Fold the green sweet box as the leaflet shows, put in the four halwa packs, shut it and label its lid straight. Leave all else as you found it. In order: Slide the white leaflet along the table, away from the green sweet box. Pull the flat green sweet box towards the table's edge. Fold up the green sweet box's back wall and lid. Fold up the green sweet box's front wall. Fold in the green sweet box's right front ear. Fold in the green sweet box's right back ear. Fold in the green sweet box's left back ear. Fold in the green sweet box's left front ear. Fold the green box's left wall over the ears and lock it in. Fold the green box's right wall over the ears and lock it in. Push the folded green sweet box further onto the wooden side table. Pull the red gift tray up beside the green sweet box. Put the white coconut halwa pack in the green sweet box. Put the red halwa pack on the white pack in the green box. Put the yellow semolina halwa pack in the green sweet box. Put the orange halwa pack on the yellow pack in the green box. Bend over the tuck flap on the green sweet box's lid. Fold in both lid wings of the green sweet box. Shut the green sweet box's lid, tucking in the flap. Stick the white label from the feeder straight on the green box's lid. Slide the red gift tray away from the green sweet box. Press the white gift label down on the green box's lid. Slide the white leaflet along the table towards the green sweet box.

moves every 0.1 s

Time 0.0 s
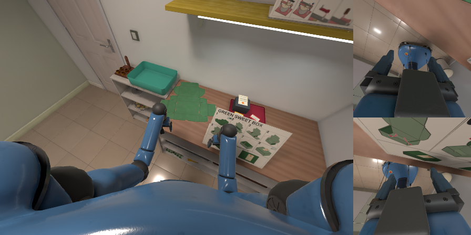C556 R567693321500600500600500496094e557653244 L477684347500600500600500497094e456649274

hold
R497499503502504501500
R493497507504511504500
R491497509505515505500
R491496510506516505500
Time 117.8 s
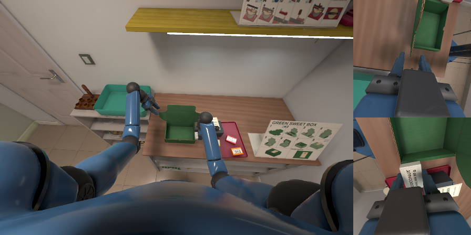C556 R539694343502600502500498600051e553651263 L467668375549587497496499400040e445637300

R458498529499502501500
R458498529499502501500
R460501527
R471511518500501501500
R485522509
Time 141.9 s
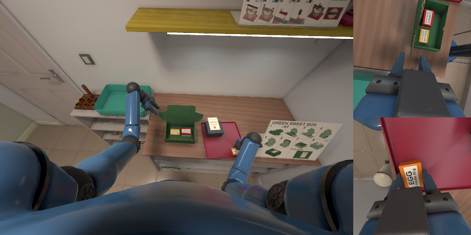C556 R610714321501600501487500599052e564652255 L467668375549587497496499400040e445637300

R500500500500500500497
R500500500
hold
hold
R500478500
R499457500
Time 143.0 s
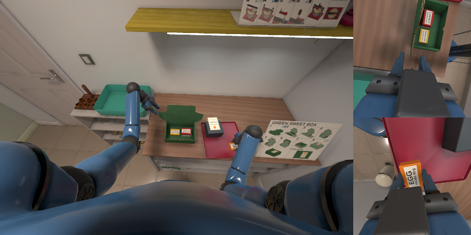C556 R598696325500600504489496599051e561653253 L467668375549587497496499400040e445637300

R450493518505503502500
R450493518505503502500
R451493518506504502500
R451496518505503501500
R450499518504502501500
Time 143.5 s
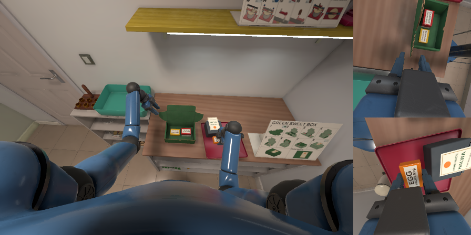C556 R571693334498599514496486599051e558653250 L467668375549587497496499400040e445637300

R450500519505502501500
R451500519504502501500
R451499518502502501500
R450500518500502500500
R450500517498502500500
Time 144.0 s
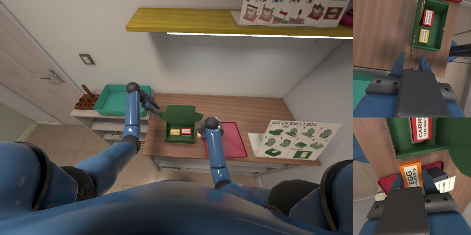C556 R543693344498598518500482598051e555652256 L467668375549587497496499400040e445637300

R450500516496502500500
R451500516494501500500
R451500516494501500500
R450500516495501500500
R450499515495501500500
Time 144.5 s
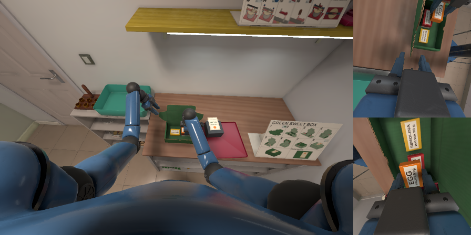C556 R515694352500600508502492600051e545647274 L467668375549587497496499400040e445637299

R451499515494501500500
R454503514495501500500
R471520509497501500500
R490536503
R499534500
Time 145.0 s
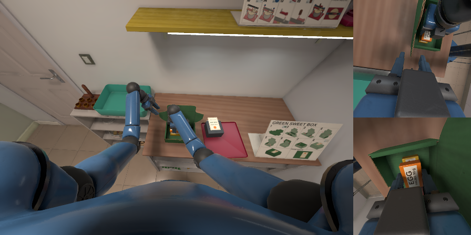C556 R497702358501600500504500600051e534639287 L467668375549587497496499400040e445637299

R502523500
R502512499
R501504499
hold
hold
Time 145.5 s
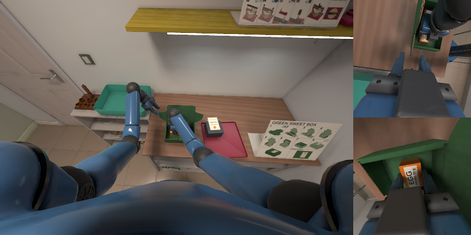C556 R496709358501600501504499600051e533639288 L467668375549587498496499400040e445637300

R501501499500499500517
hold
R501501500500500500500
hold
hold
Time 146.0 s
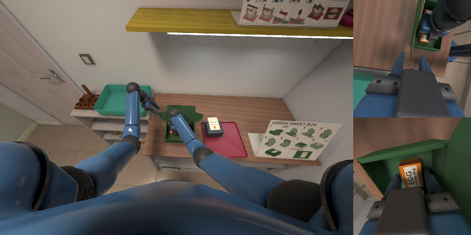C556 R497709358501600500504500600067e533639288 L467668375549587497496499400040e445637300

hold
hold
R500500499
hold
hold
hold
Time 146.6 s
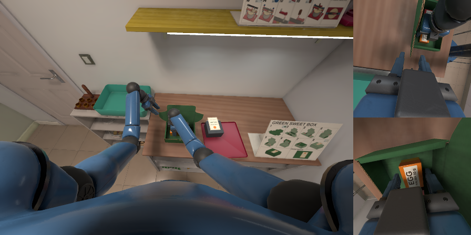C556 R497709358501600500504500600068e533639288 L467668375549587497496499400040e445637300

R500477500
R500458499499502501500
R504468494497507503500
R507486490494512506500
R508494489492515507500
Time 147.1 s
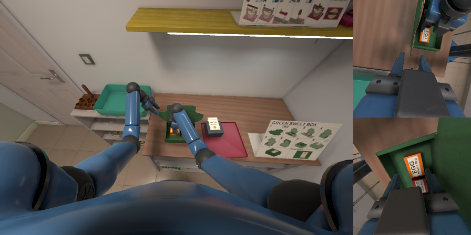C556 R499696355494600495516506598068e536640286 L467668375549587497496499400040e445637300

R509495489492516507500
R509495489492516507500
R508495489492515507500
R508495489492515507500
R508494489492515507500
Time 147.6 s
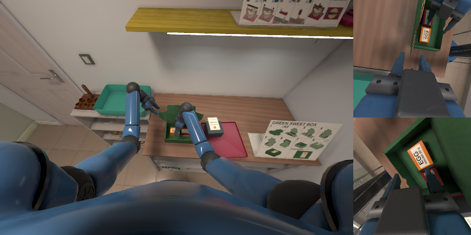C556 R503693349478596484543525587068e542643284 L467668375549587497496499400040e445637300

R507495489492515507500
R507495489492515507500
R508494490492515507500
R508494490492515507500
R507494491493515507500
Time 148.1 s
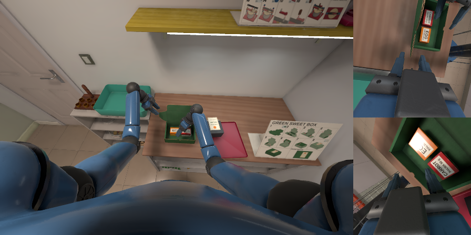C556 R507690343460589479561543566068e548646279 L467668375549587497496499400040e445637300

R508495491493515507500
R508494490492515507500
R508494491492515507500
R509492495492515507500
R510490499491514506500
